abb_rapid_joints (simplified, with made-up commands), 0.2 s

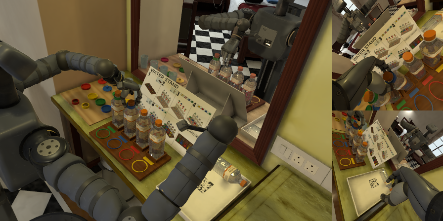R joints 96 86 -62 87 109 -92 -28, 442 -501 312, 0 0 -100, 82 57 0, 24, tips 15 20 124, 15 74 126, 6 44 74, -10 40 66, -22 39 60. L joints 87 15 -73 106 56 -97 71, 509 -41 207, 0 0 -100, -98 22 0, 34, tips 15 -21 124, 24 -71 126, 6 -70 125, -10 -42 56, -22 -41 51. Torso joints 642. Base. Camera -126 -820 966, 59 53 -62, 71 -70 7
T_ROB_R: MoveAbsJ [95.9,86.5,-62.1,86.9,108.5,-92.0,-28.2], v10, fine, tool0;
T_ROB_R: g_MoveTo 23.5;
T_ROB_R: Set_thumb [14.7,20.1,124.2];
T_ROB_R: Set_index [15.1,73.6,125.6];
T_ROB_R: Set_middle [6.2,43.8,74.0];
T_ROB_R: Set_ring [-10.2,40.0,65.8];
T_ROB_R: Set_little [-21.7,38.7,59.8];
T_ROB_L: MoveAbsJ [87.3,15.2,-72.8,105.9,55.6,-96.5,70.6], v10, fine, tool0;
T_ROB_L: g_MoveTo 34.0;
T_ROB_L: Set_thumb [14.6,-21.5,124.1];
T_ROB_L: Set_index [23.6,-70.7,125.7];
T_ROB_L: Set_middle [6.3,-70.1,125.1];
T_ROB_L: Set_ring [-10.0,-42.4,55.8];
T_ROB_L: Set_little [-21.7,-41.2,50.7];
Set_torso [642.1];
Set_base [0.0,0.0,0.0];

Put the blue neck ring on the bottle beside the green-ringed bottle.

T_ROB_R: Set_thumb [14.7,20.2,124.2];
T_ROB_R: Set_index [14.9,73.4,124.8];
T_ROB_R: Set_middle [6.2,43.8,73.6];
T_ROB_R: Set_ring [-10.3,40.0,65.8];
T_ROB_R: Set_little [-21.4,38.6,59.9];
T_ROB_L: MoveAbsJ [86.8,15.2,-73.2,106.1,55.1,-96.2,70.8], v30, fine, tool0;
T_ROB_L: g_MoveTo 19.2;
T_ROB_L: Set_thumb [14.6,-24.5,124.1];
T_ROB_L: Set_index [23.6,-68.7,125.7];
T_ROB_L: Set_middle [6.3,-69.2,125.1];
T_ROB_L: Set_ring [-10.5,-41.9,56.4];
T_ROB_L: Set_little [-21.0,-40.4,51.4];
Set_base [-0.1,0.0,0.0];
